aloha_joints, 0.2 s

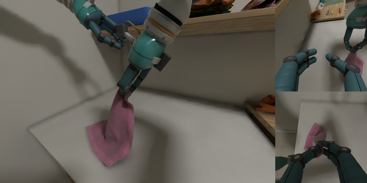R joints 106 28 -90 99 92 -40 94, 391 172 976, 7 54 -84, 100 -3 7, 0, tips 0 -8 147, 12 6 147, -12 6 148. L joints 121 94 -118 107 147 -40 6, 487 256 1100, 36 -64 -67, -92 -15 -36, 22, tips 0 20 146, 12 -19 146, -12 -19 147. Torso joints 484. Base. Head 26 24. Camera 191 40 1075, 82 40 -41, 43 -90 0
[2.111, 1.649, -2.053, 1.867, 2.569, -0.694, 0.108, 0.17, 0.000, 0.020, 0.146, 0.012, -0.019, 0.146, -0.012, -0.019, 0.147, 1.854, 0.493, -1.577, 1.730, 1.605, -0.703, 1.649, 0.00, 0.000, -0.008, 0.147, 0.012, 0.006, 0.147, -0.012, 0.006, 0.148, 0.484, 0.000, 0.000, 0.000, 0.450, 0.421]

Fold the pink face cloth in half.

[2.112, 1.650, -2.053, 1.868, 2.568, -0.694, 0.109, 0.17, 0.000, 0.020, 0.146, 0.012, -0.019, 0.147, -0.012, -0.019, 0.147, 1.879, 0.506, -1.574, 1.728, 1.647, -0.740, 1.606, 0.00, 0.000, 0.006, 0.141, 0.012, -0.003, 0.143, -0.012, -0.005, 0.143, 0.484, 0.000, 0.000, 0.000, 0.450, 0.421]
